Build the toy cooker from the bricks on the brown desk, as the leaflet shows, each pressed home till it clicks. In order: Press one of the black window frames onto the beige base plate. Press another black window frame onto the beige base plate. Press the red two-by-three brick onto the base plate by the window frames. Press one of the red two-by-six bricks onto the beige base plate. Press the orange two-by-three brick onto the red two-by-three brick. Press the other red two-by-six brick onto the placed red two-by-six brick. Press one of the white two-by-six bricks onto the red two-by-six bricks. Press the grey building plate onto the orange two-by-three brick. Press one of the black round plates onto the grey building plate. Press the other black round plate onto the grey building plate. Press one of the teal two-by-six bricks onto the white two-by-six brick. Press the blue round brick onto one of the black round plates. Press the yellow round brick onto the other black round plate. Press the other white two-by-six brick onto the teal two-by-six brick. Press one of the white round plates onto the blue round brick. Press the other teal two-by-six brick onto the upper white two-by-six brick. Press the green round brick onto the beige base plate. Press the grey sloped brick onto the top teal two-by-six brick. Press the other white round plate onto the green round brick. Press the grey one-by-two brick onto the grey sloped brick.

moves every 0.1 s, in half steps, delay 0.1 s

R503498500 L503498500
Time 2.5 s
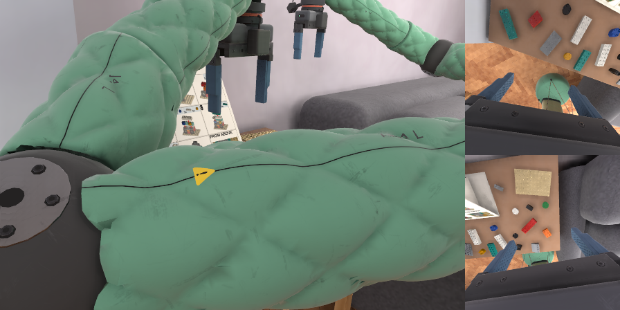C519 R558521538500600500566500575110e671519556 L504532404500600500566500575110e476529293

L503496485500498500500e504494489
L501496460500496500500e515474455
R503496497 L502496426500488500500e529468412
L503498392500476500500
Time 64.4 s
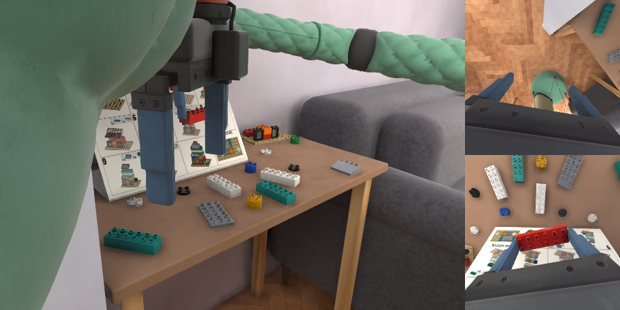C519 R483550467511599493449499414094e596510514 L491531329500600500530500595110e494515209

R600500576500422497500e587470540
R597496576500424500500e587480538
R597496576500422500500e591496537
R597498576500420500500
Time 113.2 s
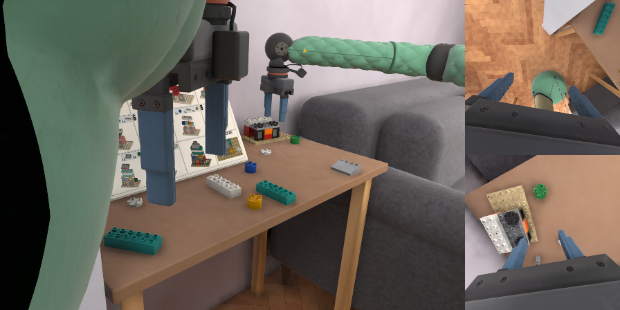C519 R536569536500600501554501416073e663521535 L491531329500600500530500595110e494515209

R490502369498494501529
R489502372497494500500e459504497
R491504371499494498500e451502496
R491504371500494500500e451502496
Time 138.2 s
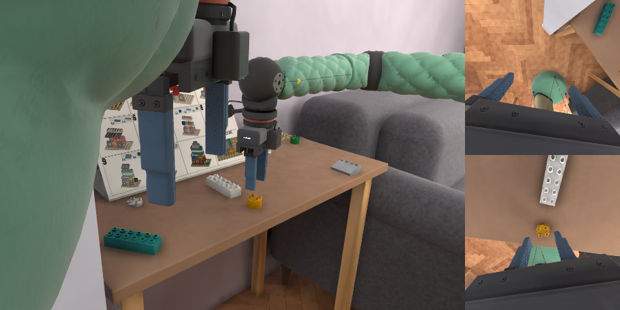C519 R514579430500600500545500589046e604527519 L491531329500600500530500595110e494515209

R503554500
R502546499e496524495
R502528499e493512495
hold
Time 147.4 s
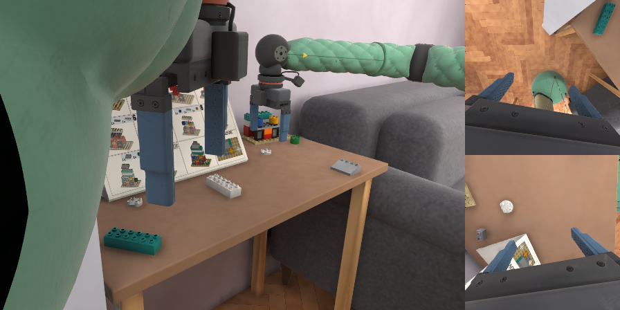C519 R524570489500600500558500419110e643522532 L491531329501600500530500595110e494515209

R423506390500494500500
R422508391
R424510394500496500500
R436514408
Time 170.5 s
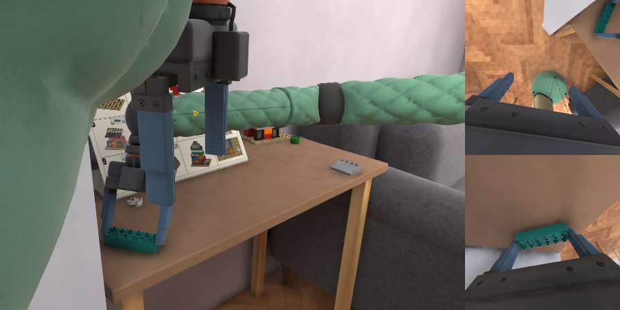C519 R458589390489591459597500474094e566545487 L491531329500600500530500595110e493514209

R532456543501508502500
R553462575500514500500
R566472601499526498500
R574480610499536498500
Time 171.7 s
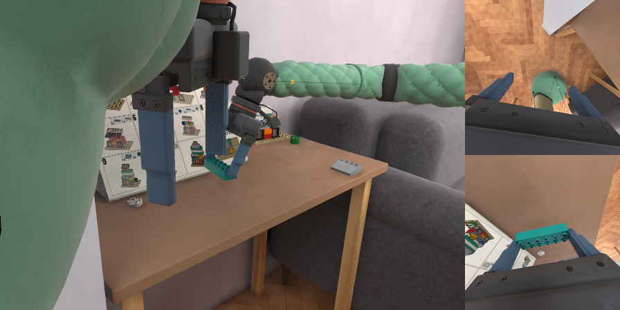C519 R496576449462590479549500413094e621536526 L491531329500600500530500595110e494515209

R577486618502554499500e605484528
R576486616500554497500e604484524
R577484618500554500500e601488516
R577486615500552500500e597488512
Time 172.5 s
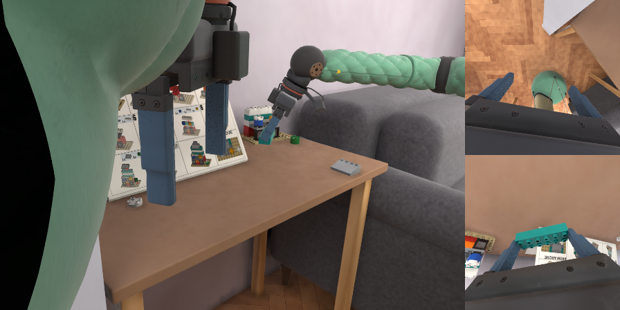C519 R527570499459590511472499404094e666530534 L491531329500600500530500595110e494515209

R538476629502552499500e533482499
R525472636500554500500e521484501
R506470634500554500500e488490502 Le491508508
R490466631502552499500e466492502
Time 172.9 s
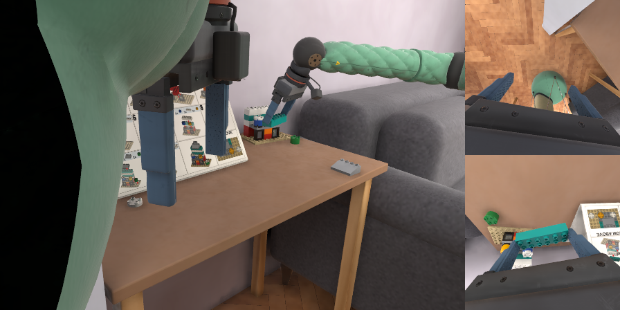C519 R534565526467591526438499422094e676527534 L491532329500600500530500595110e494515209

R475464628502546499500e448486503 Le494496505
R467468624501538502500e440490502
R464472614501526502500e442492501
R468478598503516500500
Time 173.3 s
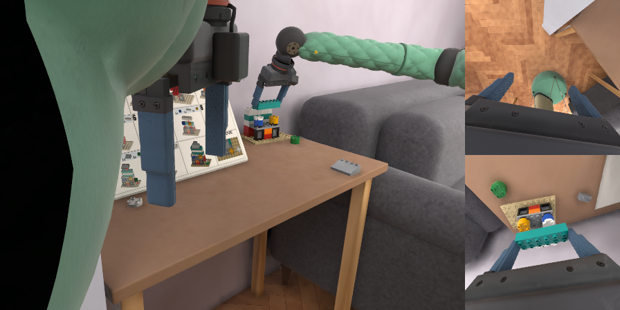C519 R529559553476591534417499445094e669524535 L491531329500600500530500595110e494514209

R479500563
R490516532
R496516508
hold
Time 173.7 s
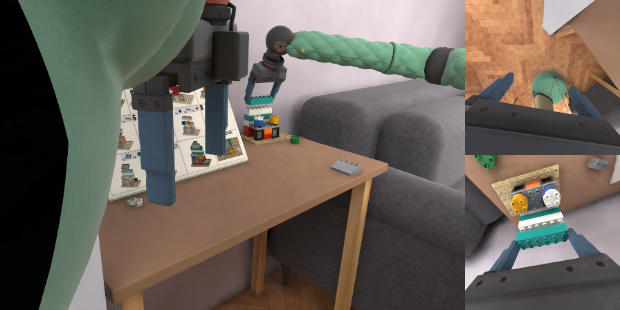C519 R525560565478591536414500449094e663524534 L491531329500600500530500595110e495514209

hold
hold
hold
hold
hold
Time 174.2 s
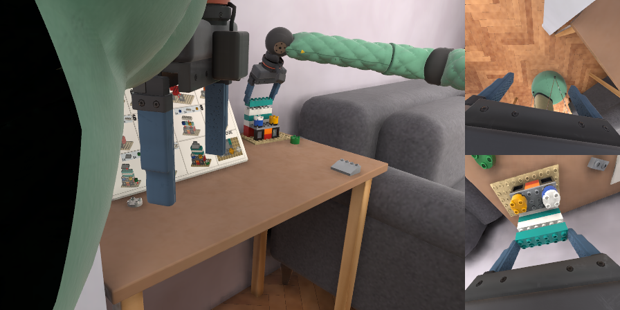C519 R525560564478590537414500448094e662524534 L491531329500600500530500595110e495514208

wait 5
R501500502
R503504503501502502500
R504508502
R503508500
R501512502
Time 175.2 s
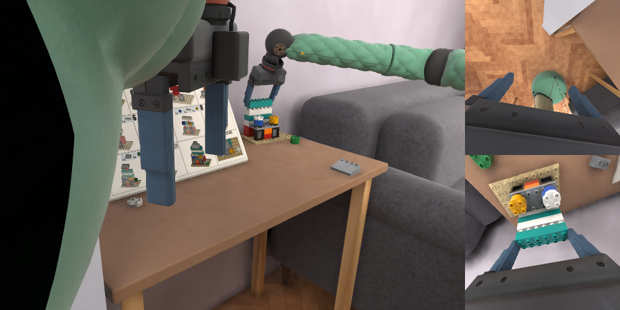C519 R525561565478590537414500449094e663525534 L491531329500600500530500595110e495514208

R503520503499500498500
R501528504497500497500
R502534506
R502536506
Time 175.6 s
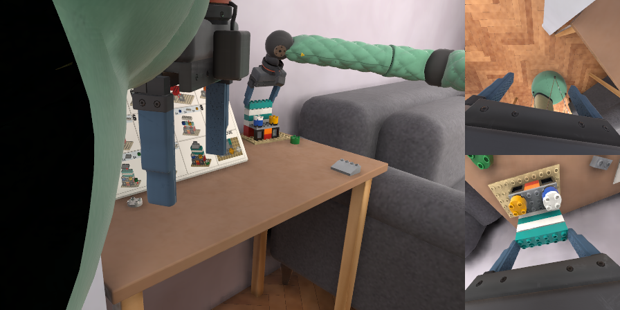C519 R525562565478590537414500449094e662525534 L491531328500600500530500595110e494514209

hold
hold
R502530506497500497500
R503528503
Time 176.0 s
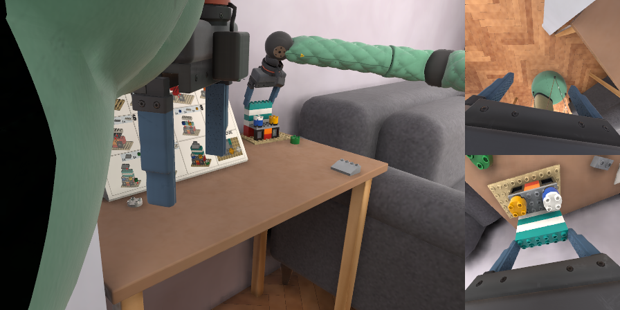C519 R525563565478590537414500449094e662526534 L491531329500600500530500595110e494514209

R503518503499500498500
R503506500500500500500
R503502500
R503498500500500500514
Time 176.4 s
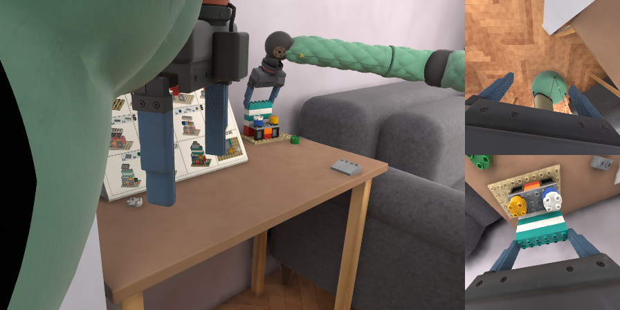C519 R525563565478590537414500449094e662526534 L491531329500600500530500595110e494514209

R503496500501500502509
hold
hold
hold
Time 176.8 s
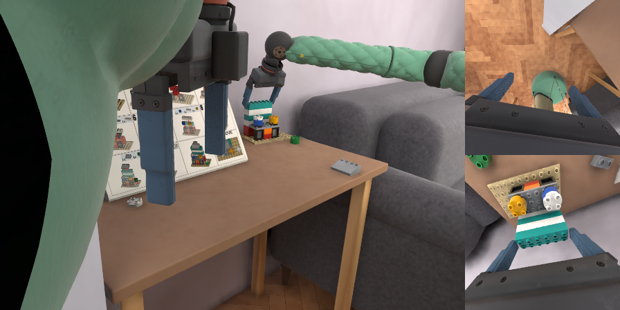C519 R525563565478590537414500449103e662526534 L491531329500600500530500595110e494514209

hold
hold
R503480500
R504462499
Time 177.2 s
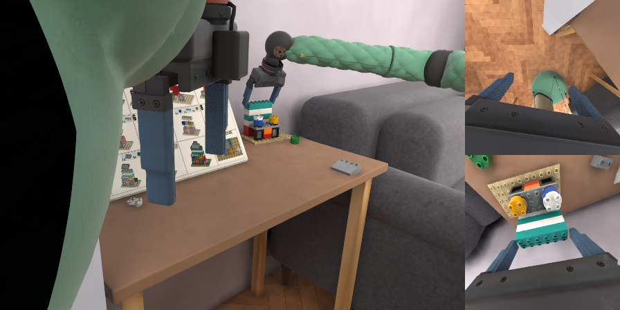C519 R525563565478590537414500449103e663526534 L491531329500600500530500595110e495514208

R512460493497500500500
R526476487495500497460
R550502475485498491460
R572526462476496486460e541504500
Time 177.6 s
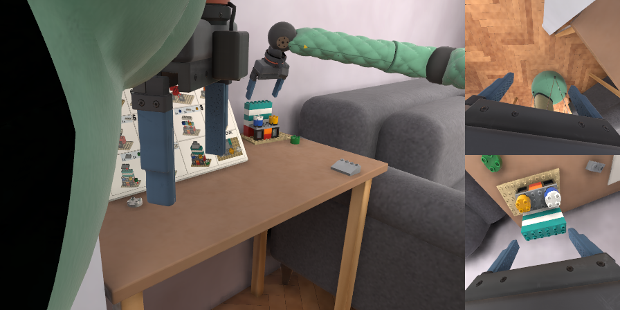C519 R528557563479592534414500449089e664523535 L491531329500600500530500595110e495514208

R593550450468496480468
R604562444463494476500
R597566445463494476500
R582562455469496481500
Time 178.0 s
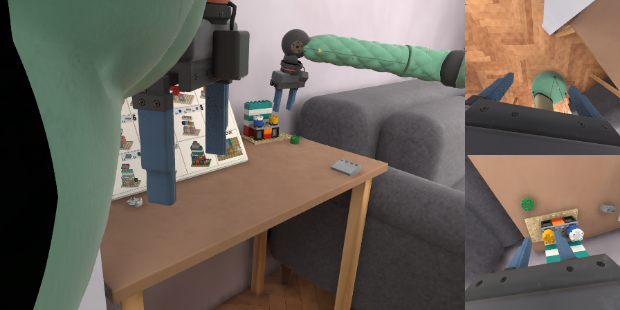C519 R547567553492599512416500446046e675525534 L491531329500600500530500595110e494515209

R553556470480498488500
R529546485
R509526495497500497500
R504508499
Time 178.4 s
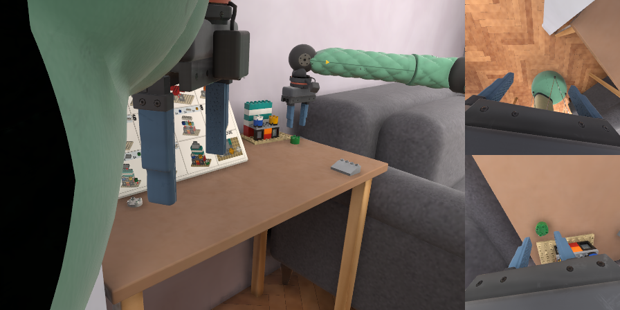C519 R556578547499600500417499444046e682530533 L491531329500600500530500595110e494515209

hold
hold
R503520500
R501544502
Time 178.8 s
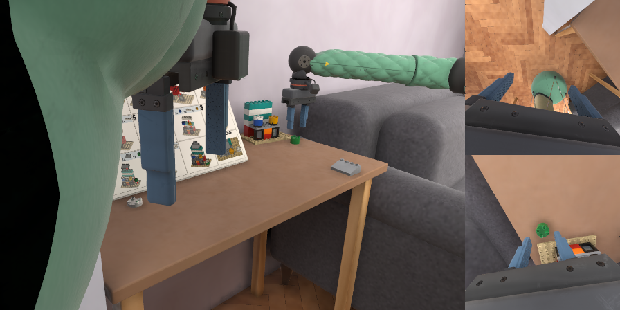C519 R556579547500600500417500445046e682530533 L491531329500600500530500595110e494515209

R501556502e492516499
R501548502
R503526500
R503510497
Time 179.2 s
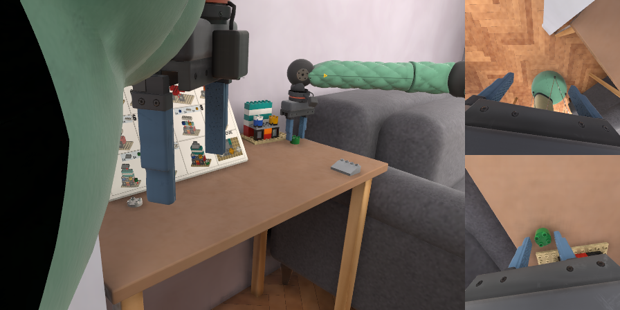C519 R556590548500600500417500445046e682533533 L491531329500600500530500595110e494514209

R502498499
hold
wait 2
R503498500500500500460
R503498500500500500460
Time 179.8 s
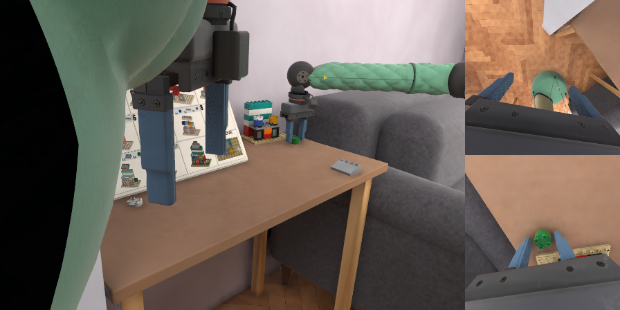C519 R556590548500600500417500445046e682533533 L491531329500600500530500595110e494514209

R502498499500500500460
R502496499500500500464
hold
hold
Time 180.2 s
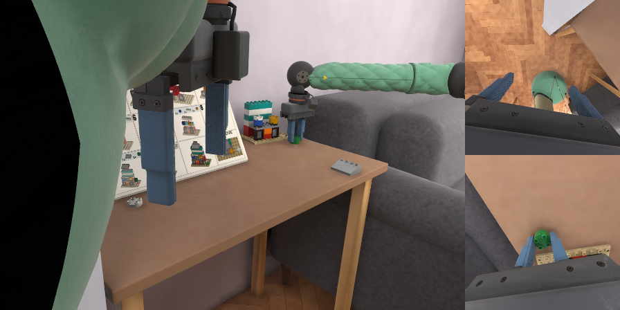C519 R556590548500600500417500445030e682533533 L491531329500600500530500595110e494514209

R501490502500498500500
R501476502500494500500
R499468506498482501500
R496468514498464501500
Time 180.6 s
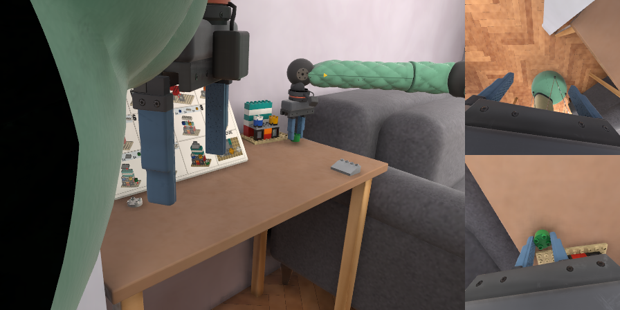C519 R556587548500600500419500442030e682533533 L491531329500600500530500595110e494514209

R492476522500446500500
R487480528500434500500
R485484533500428500500
R485488535501424502500
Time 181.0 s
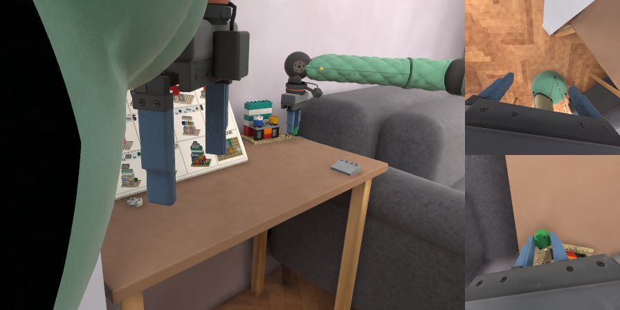C519 R554583553500600499448499414030e679531534 L491531329500600500530500595110e494514209

R488492536501426502500e471494503
R488496536501426502500e471492503
R485498533500432500500
R487504528500440500500
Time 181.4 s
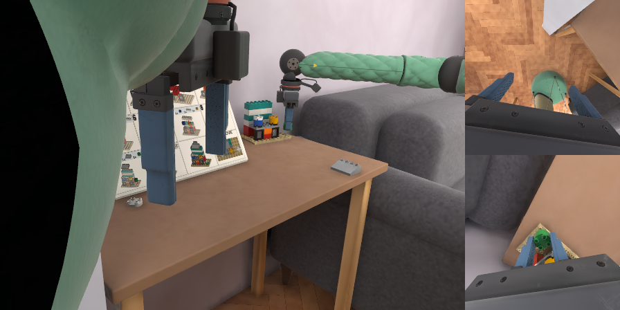C519 R550582561500600500501500400030e675529534 L491531329500600500530500595110e494514209

R492510522501458502500
R499520514501476502500
R501518504
R500508500500498500500
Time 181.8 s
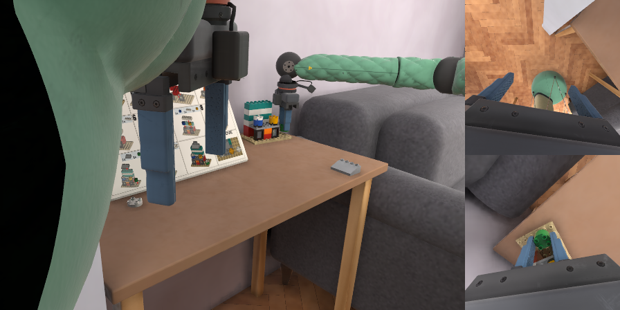C519 R549585565500600500526500403030e672530534 L491531329500600500530500595110e494515209

hold
hold
hold
hold
R503498500
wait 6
R500500497
R499504498
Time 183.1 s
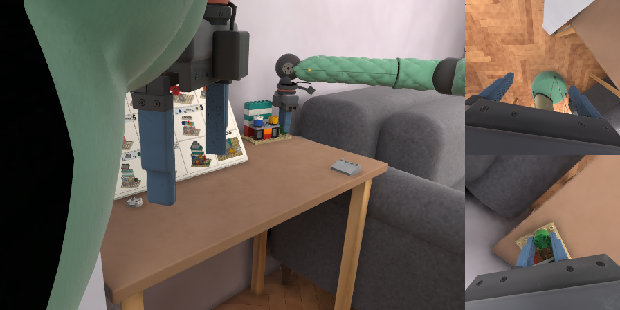C519 R549586565500600500527500404030e672531534 L491531329500600500530500595110e494515209

R499508498
R502508499
R503508497
R504510499
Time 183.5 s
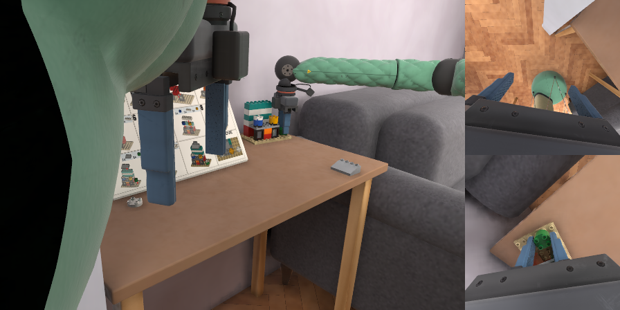C519 R548588564500600500527500404030e671531534 L491531329500600500530500595110e494515209

R504514499
R504516499
hold
hold
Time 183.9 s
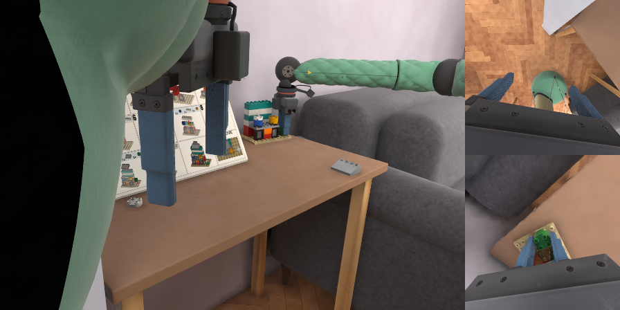C519 R548589564499600500526500404030e671532534 L491531329500600500530500595110e494514209

hold
R503504500
R502498499500500500515
R502498499500500500509
hold
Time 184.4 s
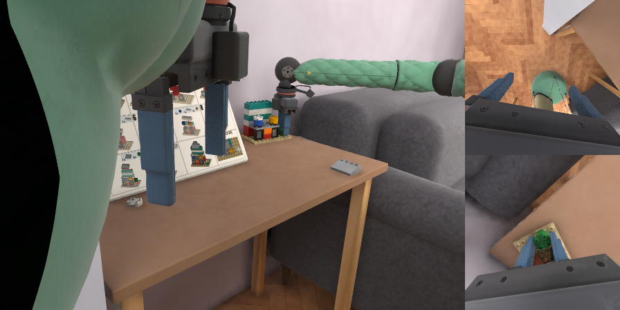C519 R548589564500600500527500404030e671532534 L491531329500600500530500595110e494515209

hold
hold
R503496500
hold
hold
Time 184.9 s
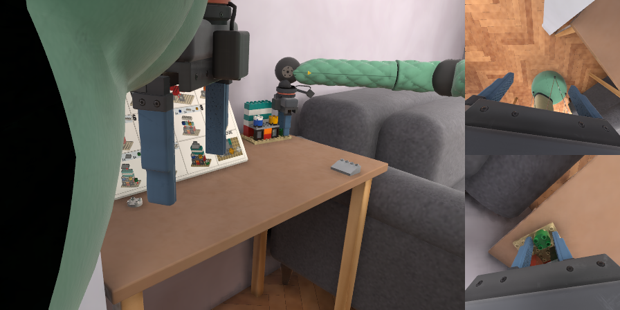C519 R548589564500600500526500404039e671532534 L491531329500600500530500595110e494515209

hold
R502476499
R503456497
R509446482
R519452464500496500500
